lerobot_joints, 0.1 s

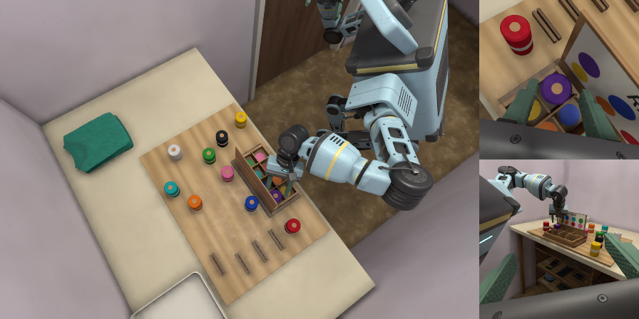R joints 67 7 -1 133 -78 85 -32, 371 -61 243, -12 99 2, 95 11 28, 110. L joints 71 122 -40 128 -100 89 117, 290 610 116, -7 55 -83, 99 14 0, 52. Torso joints 277. Base. Camera 336 867 1051, 11 -31 -94, -93 -38 1
{"right_j1.pos": 67.4, "right_j2.pos": 7.1, "right_j3.pos": -0.6, "right_j4.pos": 132.8, "right_j5.pos": -78.3, "right_j6.pos": 85.2, "right_j7.pos": -32.0, "right_grip.pos": 100, "left_j1.pos": 71.0, "left_j2.pos": 122.4, "left_j3.pos": -40.1, "left_j4.pos": 127.6, "left_j5.pos": -99.9, "left_j6.pos": 89.5, "left_j7.pos": 116.8, "left_grip.pos": 47, "t1.pos": 277.3, "forward.pos": 0.0, "left.pos": 0.0, "turn_left.pos": 0.0}

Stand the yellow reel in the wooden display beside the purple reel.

{"right_j1.pos": 67.4, "right_j2.pos": 7.1, "right_j3.pos": -0.6, "right_j4.pos": 132.7, "right_j5.pos": -78.3, "right_j6.pos": 85.2, "right_j7.pos": -32.2, "right_grip.pos": 100, "left_j1.pos": 68.9, "left_j2.pos": 119.5, "left_j3.pos": -29.4, "left_j4.pos": 126.5, "left_j5.pos": -95.9, "left_j6.pos": 96.5, "left_j7.pos": 114.9, "left_grip.pos": 47, "t1.pos": 277.7, "forward.pos": -0.1, "left.pos": 0.0, "turn_left.pos": 0.0}
